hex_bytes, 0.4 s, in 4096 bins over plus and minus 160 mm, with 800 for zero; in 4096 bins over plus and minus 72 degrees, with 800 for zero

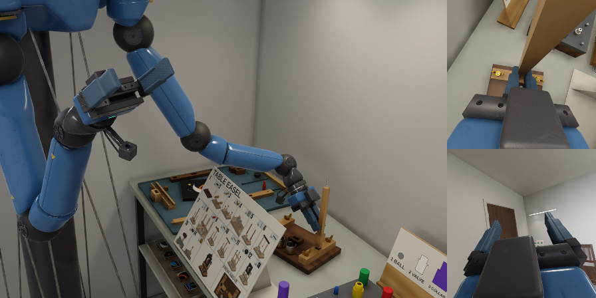R -119 178 681, 62 -59 -51, -64 0 -77, 94. L 333 816 1287, 48 71 -52, -74 0 -67, 15. Base. Camera 943, 1 40 92, 100 -3 0

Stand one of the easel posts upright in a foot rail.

8008008008008008000007C57FA82C800800800FEA800800800
